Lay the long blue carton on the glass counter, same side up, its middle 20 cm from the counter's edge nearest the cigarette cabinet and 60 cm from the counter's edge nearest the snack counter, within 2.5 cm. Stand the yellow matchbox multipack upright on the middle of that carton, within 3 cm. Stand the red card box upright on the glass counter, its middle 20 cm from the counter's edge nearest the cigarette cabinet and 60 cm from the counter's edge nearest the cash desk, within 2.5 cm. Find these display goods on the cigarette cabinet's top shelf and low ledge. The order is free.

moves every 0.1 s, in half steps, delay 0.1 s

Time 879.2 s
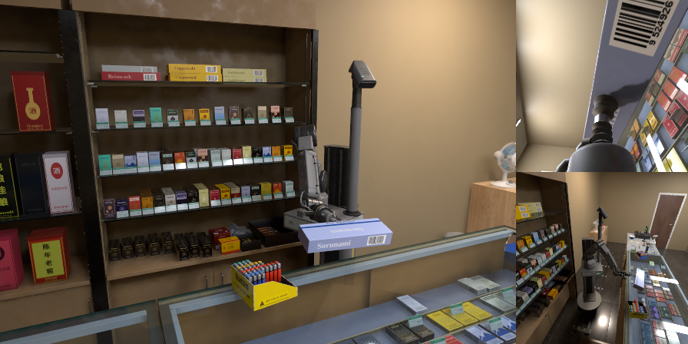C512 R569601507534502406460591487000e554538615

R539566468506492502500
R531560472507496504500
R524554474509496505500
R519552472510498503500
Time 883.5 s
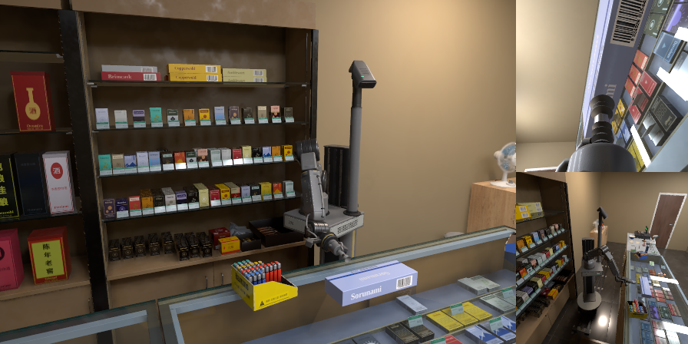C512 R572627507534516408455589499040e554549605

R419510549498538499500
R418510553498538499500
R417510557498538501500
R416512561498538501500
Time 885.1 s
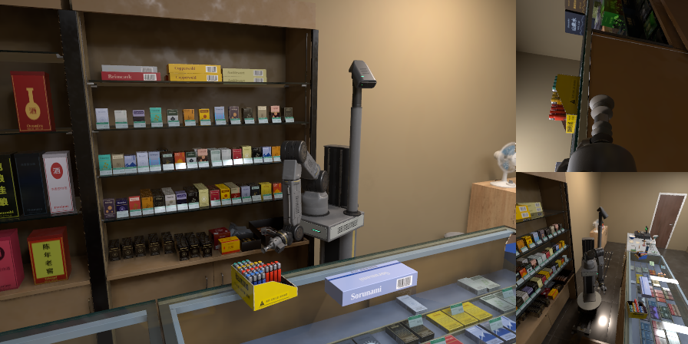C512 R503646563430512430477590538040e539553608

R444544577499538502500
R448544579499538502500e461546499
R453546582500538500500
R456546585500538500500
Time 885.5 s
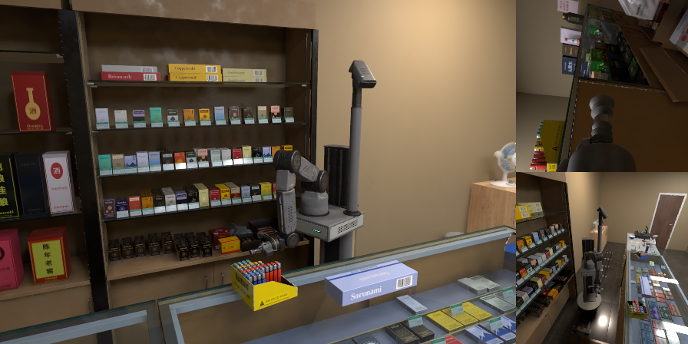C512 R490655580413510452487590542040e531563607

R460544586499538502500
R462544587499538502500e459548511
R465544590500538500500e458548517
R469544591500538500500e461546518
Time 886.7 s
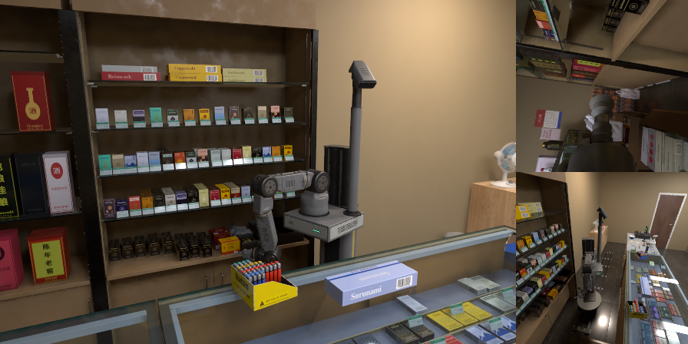C512 R470682639406507532520590538040e506593621

R487532600500538500500
R490532599502538501500
R490532597502538501500e473534557
R493530594499538502500e473530563
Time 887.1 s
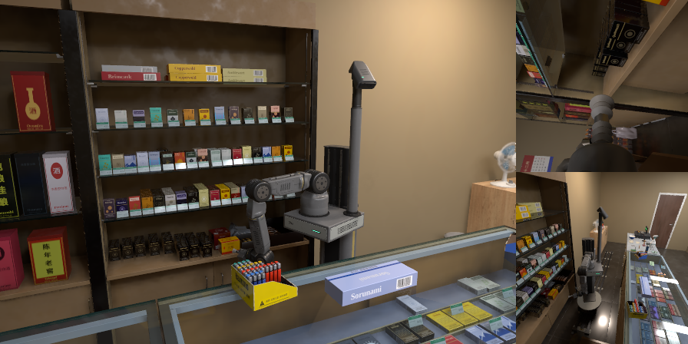C512 R467690664420505560530590531040e500601631

R498530593499538502500
R501532590502536501500
R499530587502536501500
R498530587500534500500
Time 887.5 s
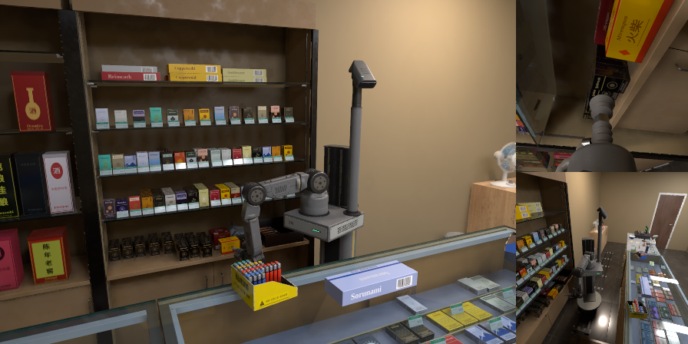C512 R466697685441504581536590522040e495608644

R493530581500526500500
R487526571500516500500
R485518558500508500500
R486512542500504500500
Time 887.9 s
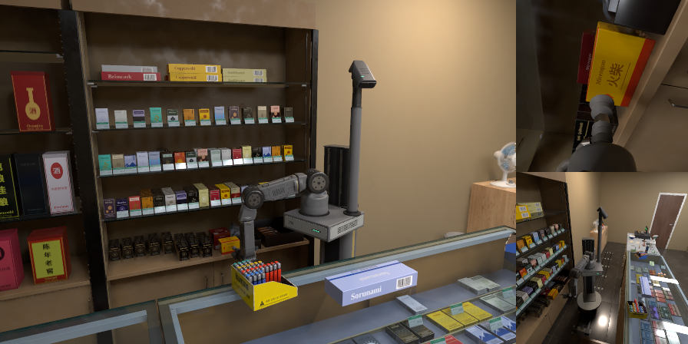C512 R465703701457503590539591516040e493615654

R491506522
hold
hold
R500500500
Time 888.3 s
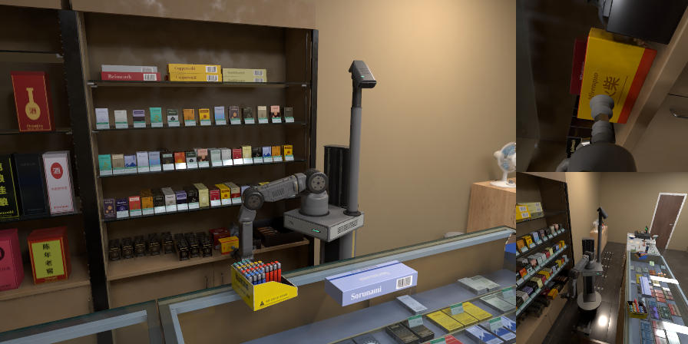C512 R463705709460503592540591515040e493617658

R498500501500500500460
R492500514
R483500528e498500522
R482498532
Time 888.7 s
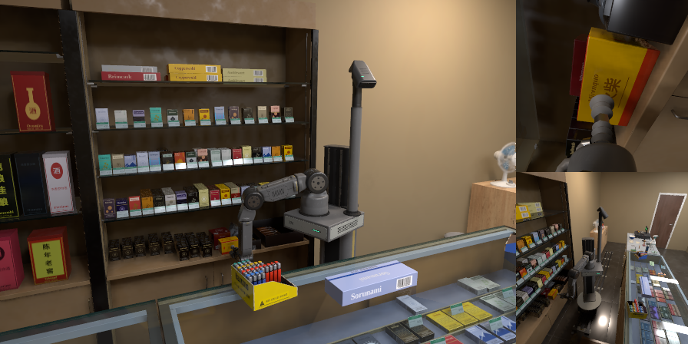C512 R461705711460503592540591515040e493617658

R483498528
R488498521
R491500516
hold
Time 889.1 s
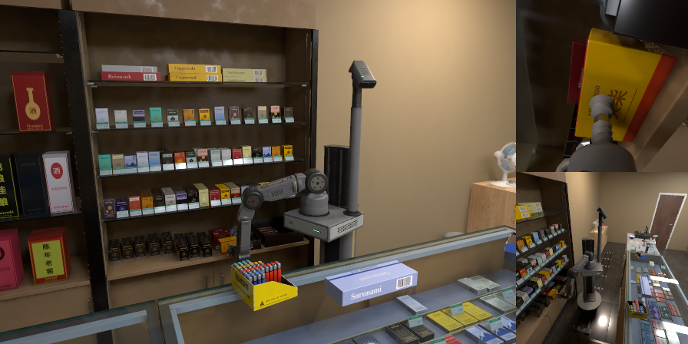C512 R458705716460503592540591515000e493618662

hold
R500500500
hold
R501496498
R506478485
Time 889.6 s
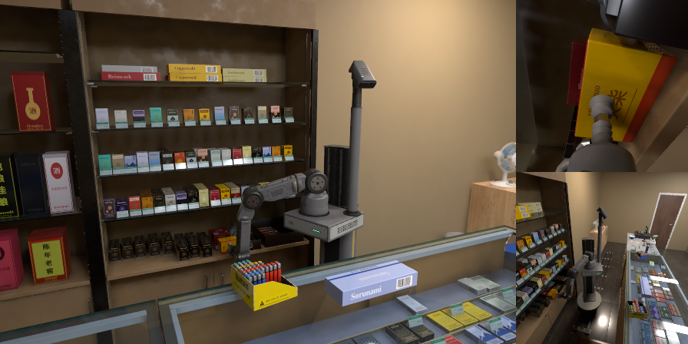C512 R458705717460503592540591515000e493618663

R511460468
R521460442
R532470420
R534476404500498500500
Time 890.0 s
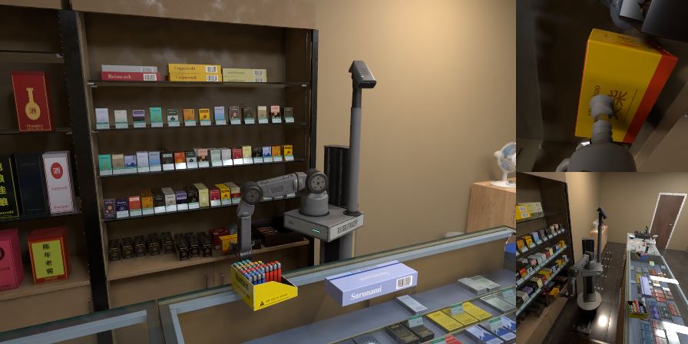C512 R461698707460504591540590514000e492610658

R531474401500492500500e508472452
R525470399502484501500
R519466399501476502500
R510464403501470502500
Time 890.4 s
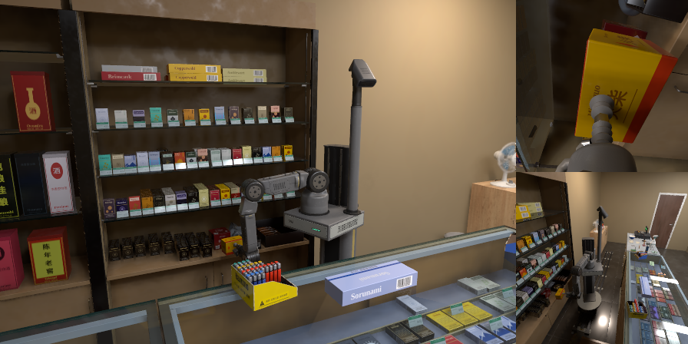C512 R467692688454504589539590517000e493603647

R504462407500464500500
R504462407500462500500
R507462404502462501500e525468451
R509462405502462501500
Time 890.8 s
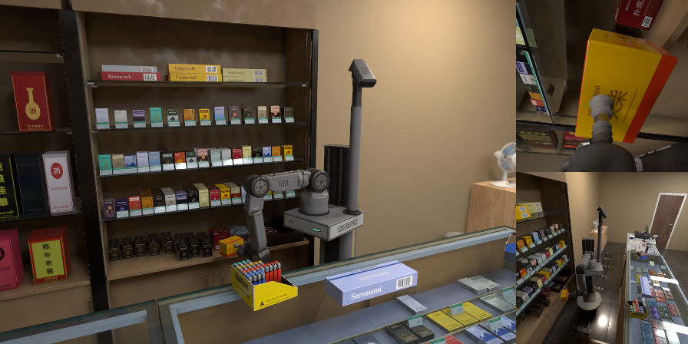C512 R469683664430503571532591527000e498595633

R512460403500462500500
R515460400499464502500
R515460400501464502500
R514460402502462501500e537462461
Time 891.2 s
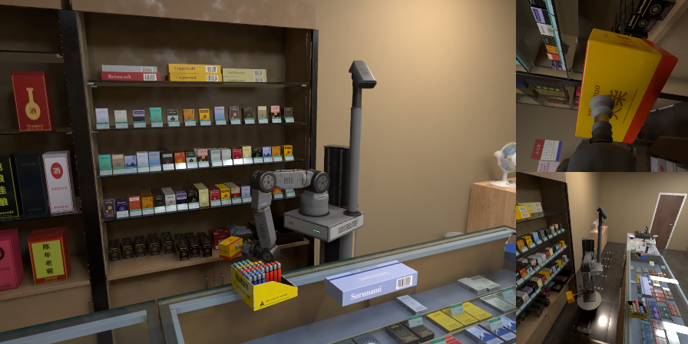C512 R472675642412503548523591535000e505587623

R518458401500462500500e534460470
R520456402500462500500
R520456404499462502500
R524454405499462502500
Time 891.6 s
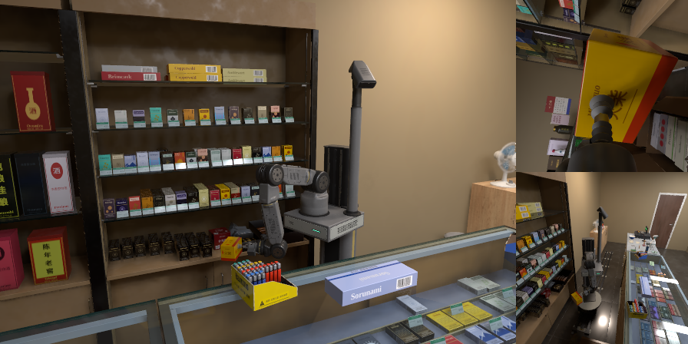C512 R476665620402503521512591541000e514578615

R525452407500462500500e538454484
R527452408500462500500
R528452410499462502500
R532452411499462502500
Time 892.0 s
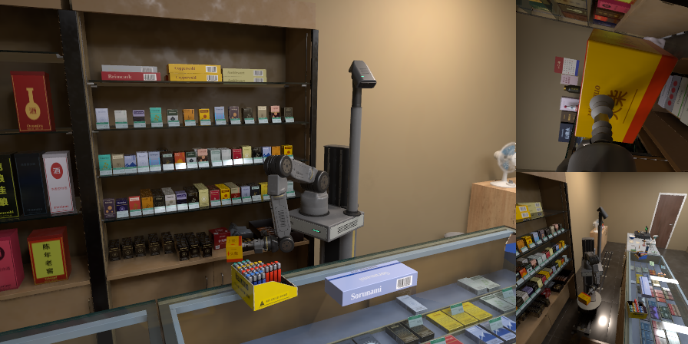C512 R482655600400503492499591542000e523568611

R535450415502462501500e537452501
R539450416500462500500e534452506
R545450417500462500500e536454506
R551450419499462502500e538456507
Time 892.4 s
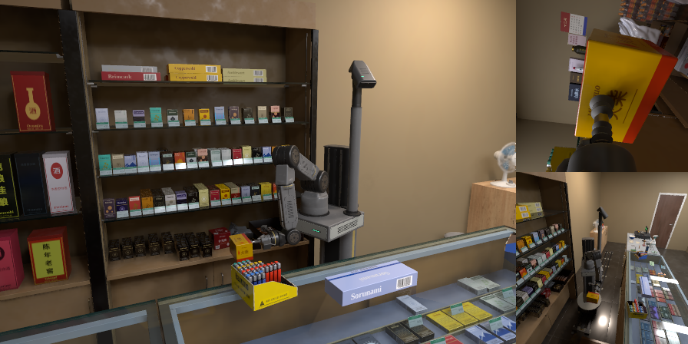C512 R491644581407503464487591540000e531557610

R554450422499462502500e536456511
R555450425500462500500
R559450426500462500500
R564450429500462500500
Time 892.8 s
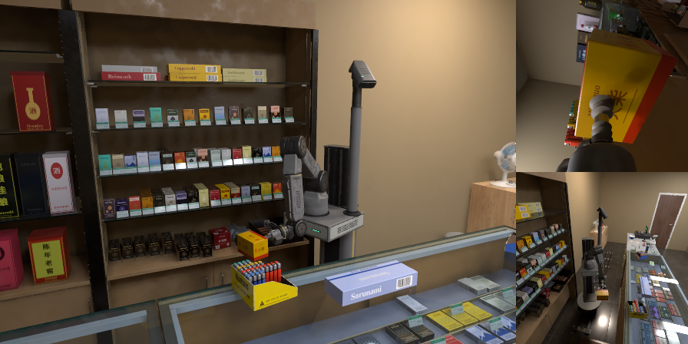C512 R503633564421503439476591535000e540547613

R568448432500462500500
R571448435499462502500
R574450438499462502500e522470523
R576454439500462500500e519474522
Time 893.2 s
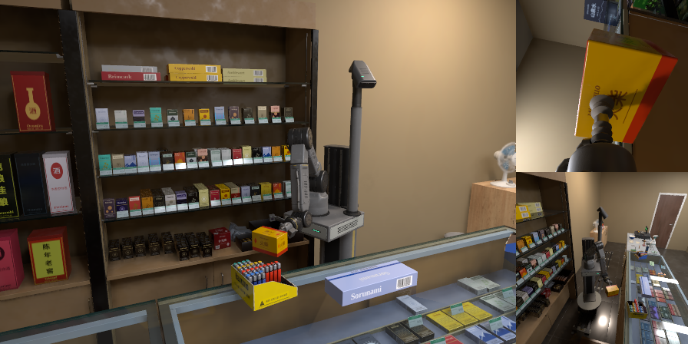C512 R518622549442502419467590526000e547539617

R577456437498462499500e520478518
R579460436498462499500e518486511
R579466436500462500500
R580470434500462500500
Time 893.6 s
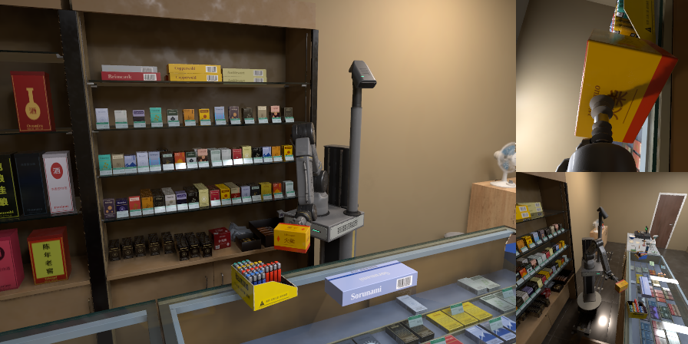C512 R536613535468502405461591515000e552534621

R582472432500462500500
R581476430500462500500
R579482429500462500500
R579486429500462500500
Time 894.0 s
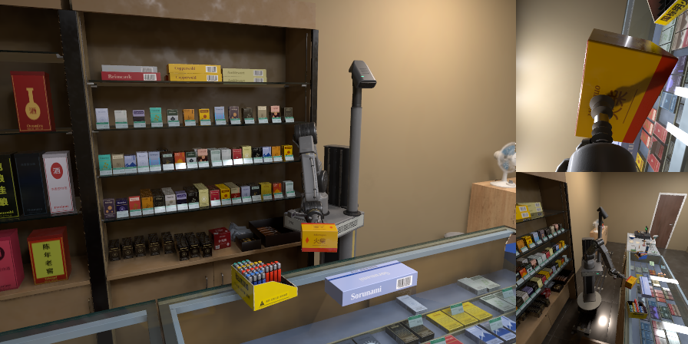C512 R554607520496502400458591504000e554534620

R578488431498462499500
R577490435498462499500e488532469
R574494438500464500500
R562508443500470500500
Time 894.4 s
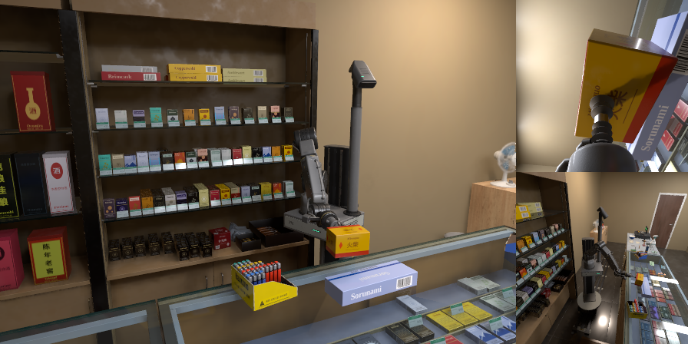C512 R571604505525502403458590491000e553539614

R554524449501478498500
R538538457501486498500
R525546466500492500500
R514542475
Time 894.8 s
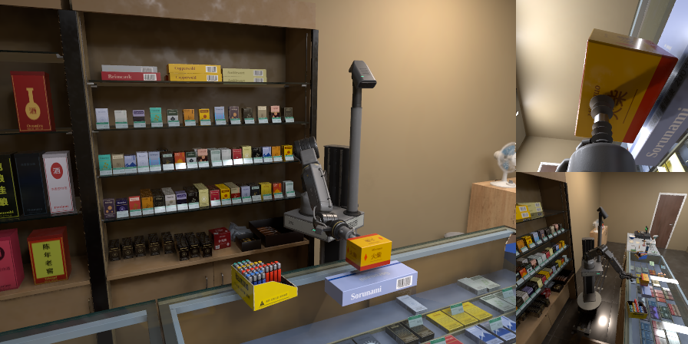C512 R582610494539502408460591485000e553549605

R508534481
R505518491
hold
hold
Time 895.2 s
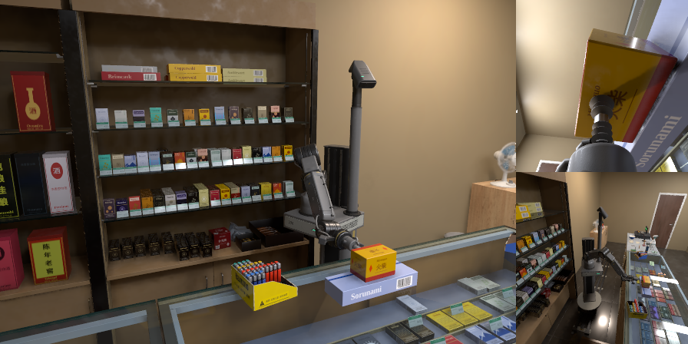C512 R583616491540502408460590485000e554556600

R500502500500500500530
hold
hold
hold
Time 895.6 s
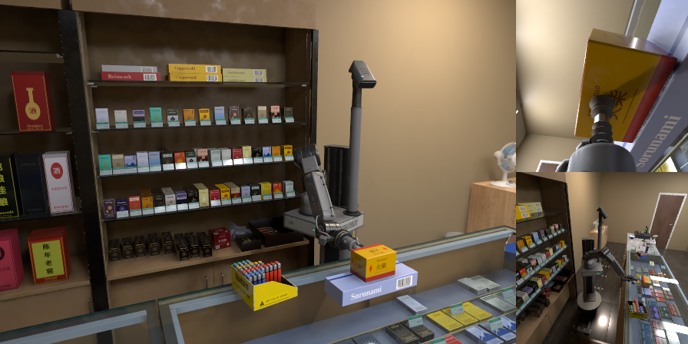C512 R583616491540502408460591485040e554556600

hold
hold
R498498501
R494496513
R488492528
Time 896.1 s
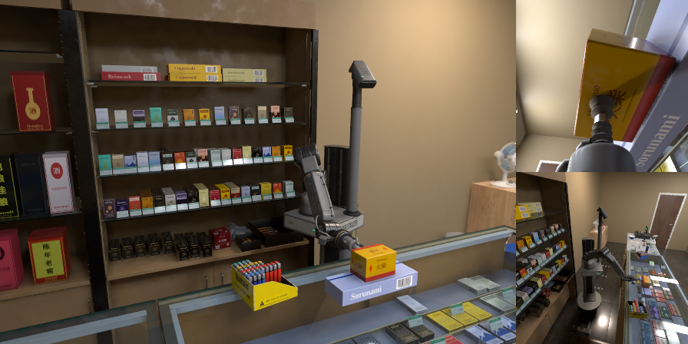C512 R583616492540502408460590485040e554556600

R482482541
R475474551500502500500
R458478559500510500500
R441488560500518500500
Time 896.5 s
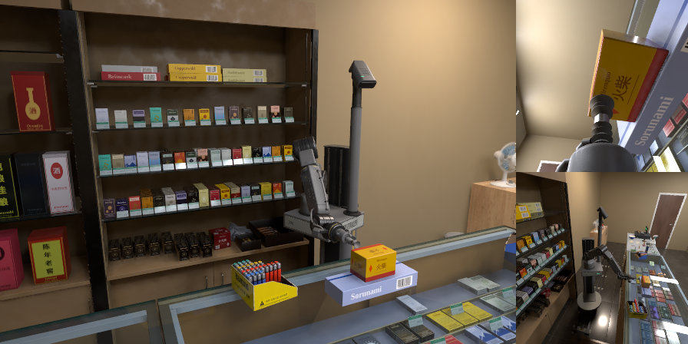C512 R578612501538502408460591485040e552549606

R426508553500528500500
R419524547500536500500
R415530548500538500500e486494513
R414532552500538500500e483498510
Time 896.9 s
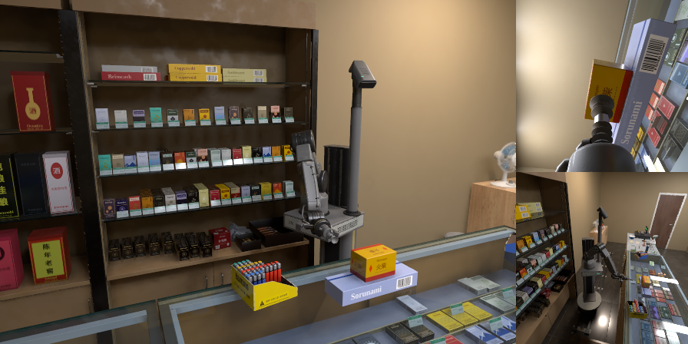C512 R562614513516502401458591495040e550542612

R415530556500538500500
R418530559500538500500
R417530563500538500500
R416530565500538500500
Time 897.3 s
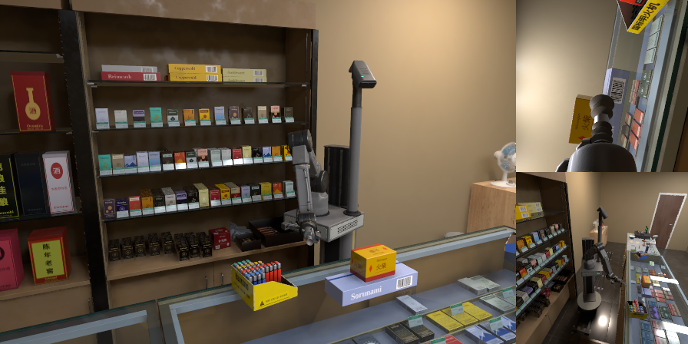C512 R543621526487502401458591507040e547542614

R418530566500536500500
R420532566501536498500e475512501
R420532568501538498500e471516500
R421530571500538500500e473518498
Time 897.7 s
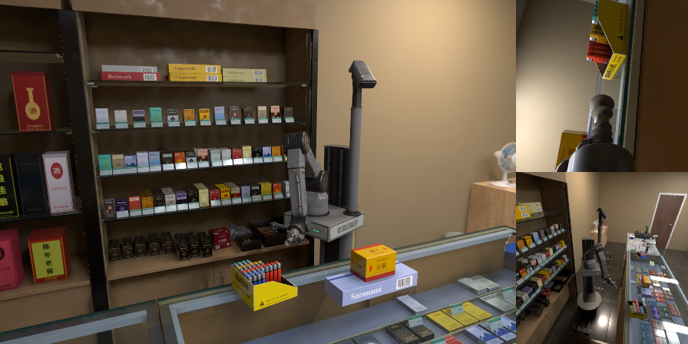C512 R525628541461503408462591519040e543543614

R425530572499536502500e473520498
R424532574500536500500
R426532574500538500500
R428532575500538500500
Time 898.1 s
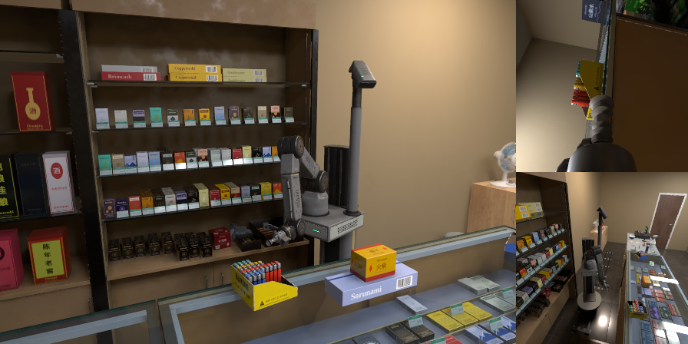C512 R508635557437502423469591528040e537547614

R432532576500538500500
R433534578500538500500e462530503
R437534580500538500500e458532507
R439534580500538500500e463532506
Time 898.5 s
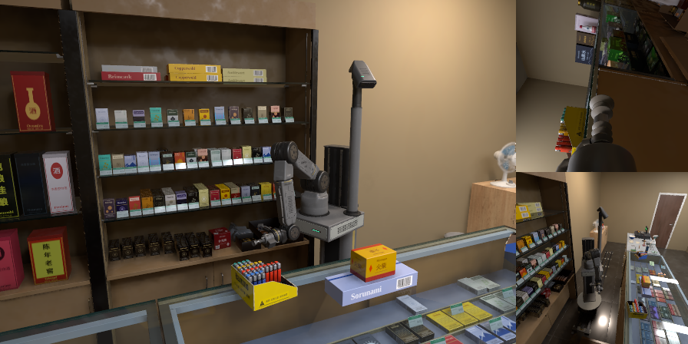C512 R493642574417502444478591536040e530553614

R442534583500538500500e464532508
R445534588500540500500e464532510
R448536591500538500500e463534512
R453536590500536500500e462534516
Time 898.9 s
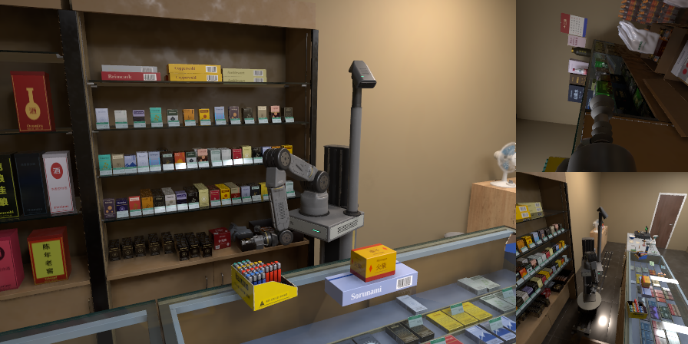C512 R480649593405502470489591541040e522561616

R457536591500538500500e461534520
R460536595499538498500e462534524
R463536598498536499500e464534525
R467536599500534500500e466536525
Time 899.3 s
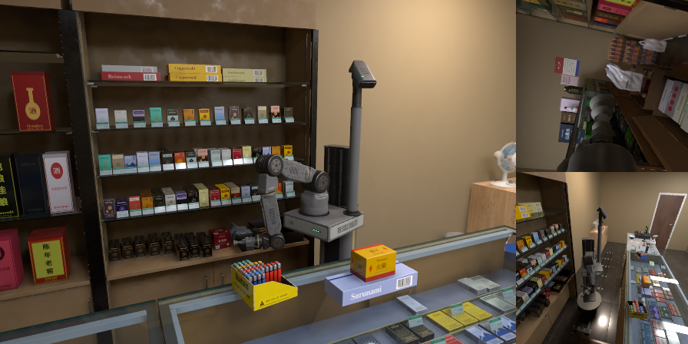C512 R471657614400503497501591542040e513568620

R471536598500534500500e464536531
R473536598500536500500e465536534
R475538599501536498500e466536538
R477538600501534498500e467536540
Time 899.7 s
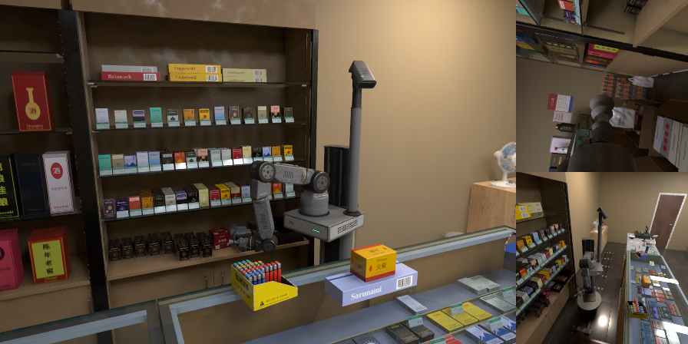C512 R464666636403502524512591540040e505576627

R480538603500534500500e469538543
R483540601500536500500e470538545
R485540600500536500500
R487540600500534500500
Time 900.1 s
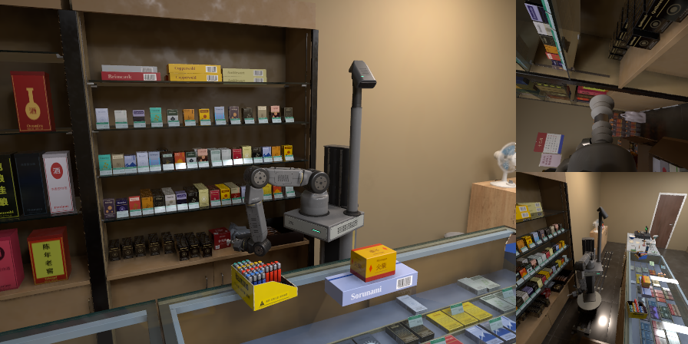C512 R460674658413502549522591536040e498585636

R492542600500534500500
R494542600499536498500e480538555
R498542599499538498500e481542559
R500544600500538500500e485542558
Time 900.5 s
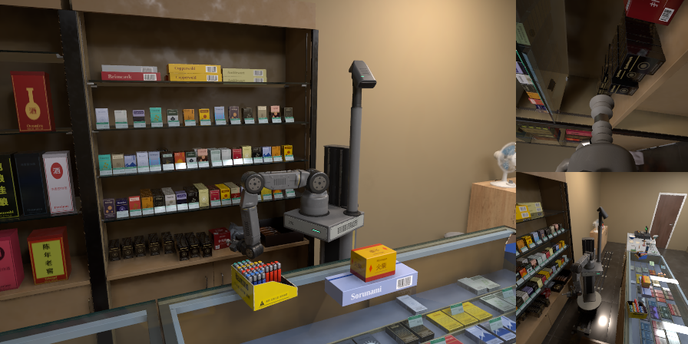C512 R458684680429503570532591528040e493594647

R498544599500534500500
R494540600498530499500
R483532601498526499500
R476530597500518500500
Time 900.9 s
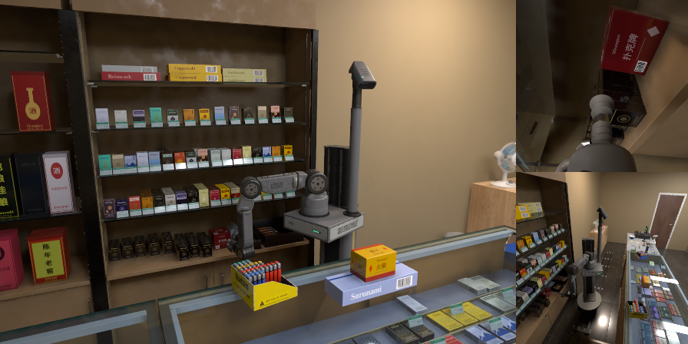C512 R457693702449503586537591519040e491603659

R470522587501510498500e501528552
R470514575
R474510559500502500500
R480506540
